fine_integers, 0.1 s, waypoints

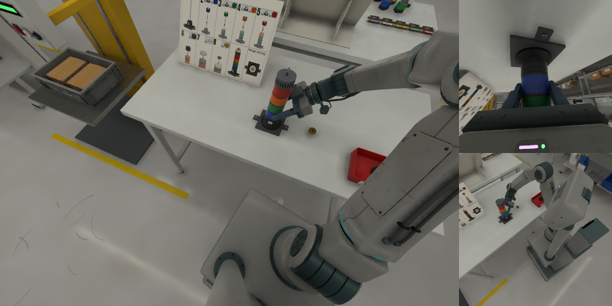R 431 282 856, -37 68 -64, -87 -49 -1, 55. Base. Head 33 63. Camera -23 185 1363, 38 25 -89, 54 -84 0
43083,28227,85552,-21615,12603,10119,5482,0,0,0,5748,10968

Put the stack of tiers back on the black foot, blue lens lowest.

43118,28212,85634,-21660,12596,10046,4694,0,1,0,5748,10968
